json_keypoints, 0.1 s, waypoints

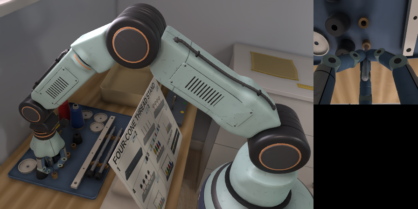R 572 25 63, 2 0 -100, -83 56 -1, 2, tips 0 -8 146, 7 4 146, -9 5 146. Base. Camera 185 462 751, 13 -78 -61, -96 -24 10
{"arm": {"points": [570.1, 25.3, 183.1, 581.4, 19.2, 63.3, 563.1, 31.6, 63.0], "thumb": [0.0, -8.4, 146.0], "index": [7.3, 4.1, 146.1], "middle": [-9.3, 4.7, 146.0]}, "base": [0.0, 0.0, 0.000]}

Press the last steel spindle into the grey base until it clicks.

{"arm": {"points": [570.0, 25.3, 183.2, 586.9, 15.4, 63.5, 557.6, 35.4, 62.9], "thumb": [0.0, 11.3, 133.6], "index": [-16.8, -10.1, 126.1], "middle": [16.2, -8.8, 126.7]}, "base": [-0.7, -0.3, 0.000]}
